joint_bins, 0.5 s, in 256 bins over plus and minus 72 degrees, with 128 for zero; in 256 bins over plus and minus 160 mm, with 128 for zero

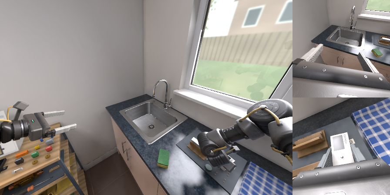R joints 100 23 -144 111 -80 -33 64, 517 -427 37, 36 -62 -70, -86 -50 0, 57. L joints 1 69 39 135 -65 -2 -91, 472 404 330, 83 -43 -35, -52 -83 -19, 110. Torso joints 812. Base. Camera 140 7 628, 89 6 -45, 7 -100 0

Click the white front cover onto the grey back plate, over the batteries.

131 133 128 128 131 125 118 109 128 128 129 128 128 128 128 255 128 128 128 128
